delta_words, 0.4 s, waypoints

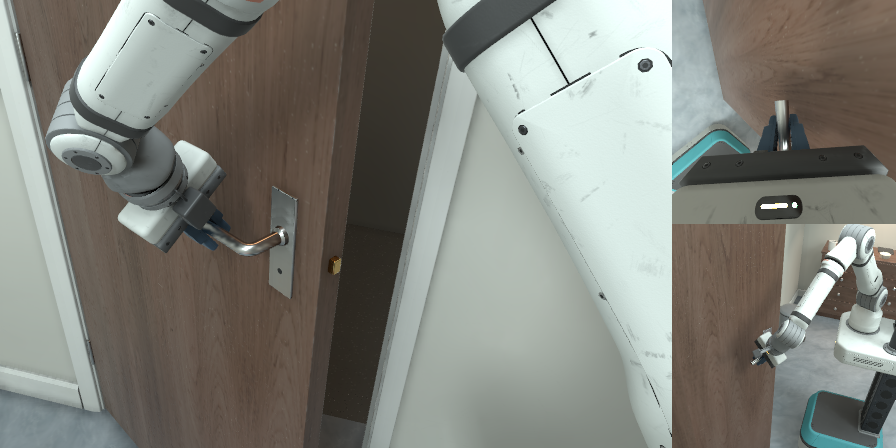R -119 380 543, 33 81 49, 49 -59 64, 16. Camera 1381, 5 54 84, 100 -9 0

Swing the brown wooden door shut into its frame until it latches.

R right 93 down 31 away 89 tipnear 14 ccw 11 tipright 18 close 16
